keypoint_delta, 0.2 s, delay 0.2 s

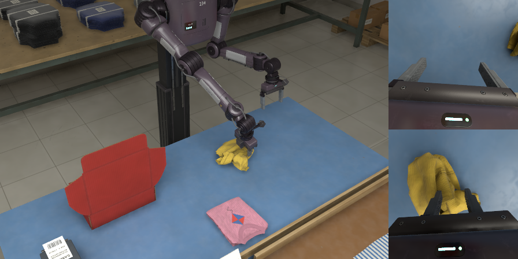R 233 1275 1550, 8 95 30, 57 20 -80, 46. L 392 1201 1837, 8 99 -12, -83 0 -55, 110. Base. Camera 1350, -1 60 80, 100 1 0

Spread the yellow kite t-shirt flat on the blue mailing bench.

R498503501504502496504499495 L500500500 B500500500
